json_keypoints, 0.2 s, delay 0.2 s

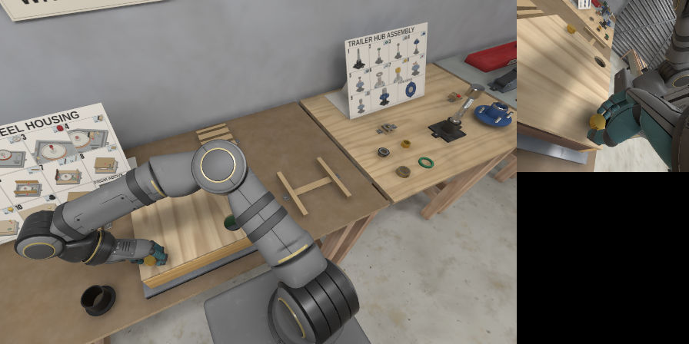R 302 271 905, 0 0 -100, -31 -95 0, 30, tips 13 18 104, 18 61 105, 3 61 105. Base. Camera 9 128 1483, 57 -26 -78, -41 -91 0
{"arm": {"points": [301.2, 271.1, 1024.8, 309.4, 294.4, 904.7, 294.0, 246.7, 904.9], "thumb": [12.6, 18.1, 104.3], "index": [18.1, 60.8, 105.2], "middle": [3.4, 60.9, 105.1]}, "base": [0.0, 0.0, 0.000]}

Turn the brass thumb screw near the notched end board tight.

{"arm": {"points": [302.2, 270.6, 1025.3, 308.4, 290.0, 905.2, 295.3, 250.6, 905.3], "thumb": [12.6, 23.1, 104.3], "index": [18.1, 55.8, 105.2], "middle": [3.4, 55.9, 105.1]}, "base": [0.0, -0.2, 0.000]}
